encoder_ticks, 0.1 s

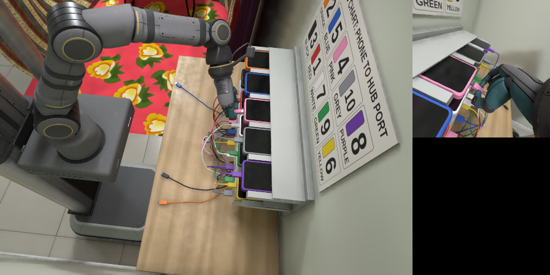R joints -23 23 5 89 132 -77 -35, 527 79 225, 41 -5 -91, -8 -100 2, 3, tips 16 27 90, 16 49 92, 6 38 55. Torso joints 528. Base. Camera 459 -325 832, -1 46 -89, 99 10 4
1789,2311,2103,3065,3553,1169,1652,3,16,27,90,16,49,92,6,38,55,528,0,0,2048

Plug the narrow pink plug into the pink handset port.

1790,2315,2103,3053,3554,1165,1645,0,16,32,89,16,45,90,6,38,54,528,0,0,2048
